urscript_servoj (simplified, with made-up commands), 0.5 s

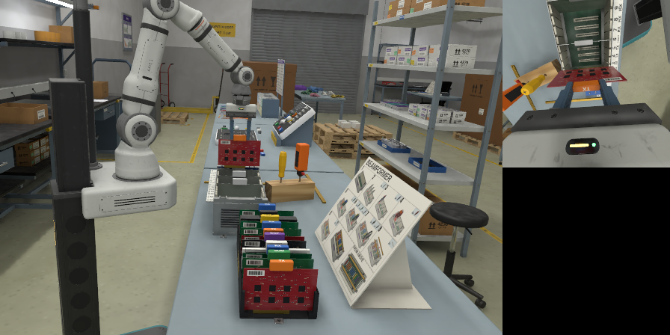R joints -2 7 125 0 49 -63, 447 14 258, 0 0 -100, -91 42 0, 49. Torso joints 594. Base. Camera -250 -1379 549, 46 85 -26, 88 -46 5
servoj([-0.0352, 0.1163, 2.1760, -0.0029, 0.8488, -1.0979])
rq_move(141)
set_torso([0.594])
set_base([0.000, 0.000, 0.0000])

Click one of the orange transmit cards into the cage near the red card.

servoj([-0.0350, 0.1373, 2.1934, 0.0012, 0.8091, -1.1005])
rq_move(163)
set_base([0.000, 0.000, 0.0001])
